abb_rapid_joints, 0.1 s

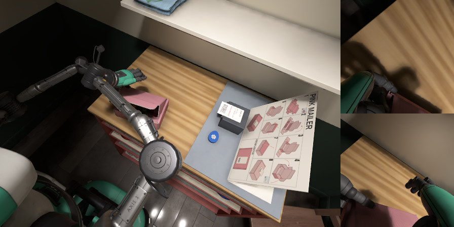R joints 118 13 -94 88 68 -85 84, 566 48 1039, 6 0 -100, 99 -15 6, 96, tips 13 -37 105, 21 130 107, 4 130 108, -12 130 104, -31 124 84. L joints 68 43 -51 87 79 -66 113, 633 105 946, 15 -92 -35, -45 -38 81, 50, tips 15 -3 124, 16 -93 125, 7 -43 74, -10 -40 66, -21 -39 59. Torso joints 211. Base. Camera 233 -308 1640, 46 19 -87, 48 -88 6
T_ROB_R: MoveAbsJ [117.6,13.1,-94.4,87.9,67.8,-85.3,84.5], vmax, fine, tool0;
T_ROB_R: g_MoveTo 96.0;
T_ROB_R: Set_thumb [12.9,-36.9,105.2];
T_ROB_R: Set_index [21.1,129.8,106.8];
T_ROB_R: Set_middle [4.3,130.1,108.5];
T_ROB_R: Set_ring [-12.1,130.2,104.5];
T_ROB_R: Set_little [-30.6,124.3,84.4];
T_ROB_L: MoveAbsJ [68.4,42.8,-51.4,87.3,79.4,-66.5,112.5], vmax, fine, tool0;
T_ROB_L: g_MoveTo 50.2;
T_ROB_L: Set_thumb [15.2,-2.9,124.4];
T_ROB_L: Set_index [16.0,-92.6,125.4];
T_ROB_L: Set_middle [6.5,-43.5,74.2];
T_ROB_L: Set_ring [-9.7,-40.2,65.8];
T_ROB_L: Set_little [-21.4,-38.9,59.4];
Set_torso [211.1];
Set_base [0.0,0.0,0.0];

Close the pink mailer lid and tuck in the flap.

T_ROB_R: MoveAbsJ [117.0,13.3,-96.2,90.1,64.0,-84.3,87.9], vmax, fine, tool0;
T_ROB_R: Set_thumb [16.2,-35.2,106.6];
T_ROB_R: Set_index [21.4,130.0,106.8];
T_ROB_R: Set_middle [3.6,129.7,108.0];
T_ROB_R: Set_ring [-12.1,130.4,104.4];
T_ROB_R: Set_little [-30.6,124.3,84.3];
T_ROB_L: MoveAbsJ [68.3,42.8,-51.4,87.4,79.5,-66.7,112.8], vmax, fine, tool0;
T_ROB_L: g_MoveTo 48.8;
T_ROB_L: Set_thumb [15.2,-3.6,124.5];
T_ROB_L: Set_index [13.5,-89.3,125.5];
T_ROB_L: Set_ring [-9.7,-40.1,65.9];
T_ROB_L: Set_little [-21.2,-38.9,59.4];
